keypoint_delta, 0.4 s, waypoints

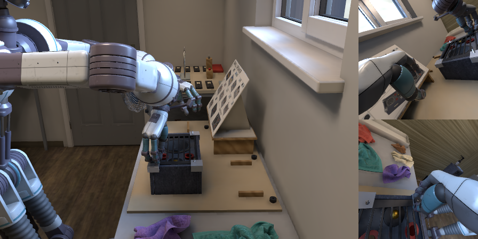R -98 581 1110, -2 100 -4, -49 -4 -87, 16, tips 21 39 154, 34 75 156, 9 75 155. L 42 555 1541, 31 88 -35, -57 47 67, 58, tips 22 -18 153, 34 -97 155, 9 -97 155. Base. Camera 1588, -1 37 93, 100 3 0

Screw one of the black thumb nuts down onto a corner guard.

R503499496497499481494500532t502518494i498489496m499492496 L500500500503498497498503503t500500500i500500500 B500500500
